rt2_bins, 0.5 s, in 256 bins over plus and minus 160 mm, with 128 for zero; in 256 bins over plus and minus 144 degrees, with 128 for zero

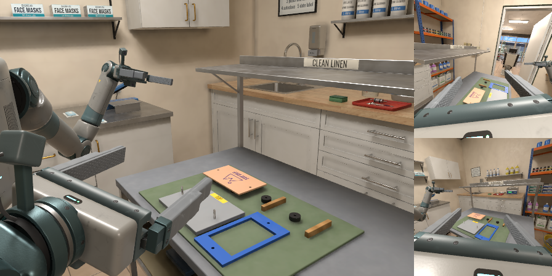R 419 -284 310, 58 81 -7, 79 -58 -21, 128. L 466 477 351, 64 -77 -7, -73 -63 27, 128. Base. Camera 407 -688 479, 19 94 -30, 98 -21 -4

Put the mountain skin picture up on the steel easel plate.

0 129 131 129 128 128 128 0 129 131 127 128 128 128 0 122 108 126
